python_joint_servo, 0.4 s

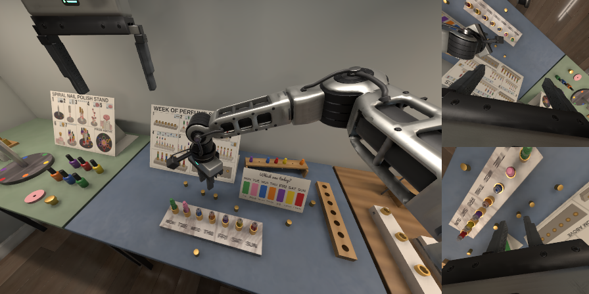R joints 96 14 -110 93 -85 71 -45, 425 -13 147, 0 0 -100, 85 53 0, 32. L joints 128 29 -96 83 -59 106 -123, 431 130 462, 0 0 -100, 0 100 0, 110. Torso joints 445. Base. Camera 124 -14 548, 76 -12 -64, -16 -99 0
right.servo_j([1.684, 0.243, -1.917, 1.619, -1.476, 1.246, -0.792])
right.gripper.move(0.032)
left.servo_j([2.226, 0.507, -1.677, 1.446, -1.021, 1.849, -2.155])
left.gripper.move(0.110)
torso.move(0.445)
base.move(0.000, 0.000, 0.000)

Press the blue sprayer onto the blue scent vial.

right.servo_j([1.699, 0.456, -1.923, 1.594, -1.462, 1.273, -1.048])
